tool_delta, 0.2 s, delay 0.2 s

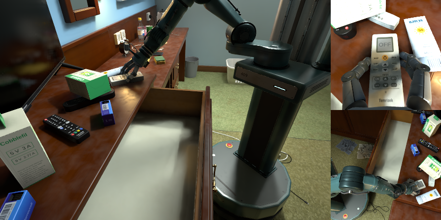R -185 340 773, -68 67 -30, -41 0 91, 57, tips 0 -37 122, 10 34 123, -10 34 123. Camera 1240, -1 56 83, 100 3 0

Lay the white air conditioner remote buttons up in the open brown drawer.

R501500499500500500481t500520497i500481497m500481497
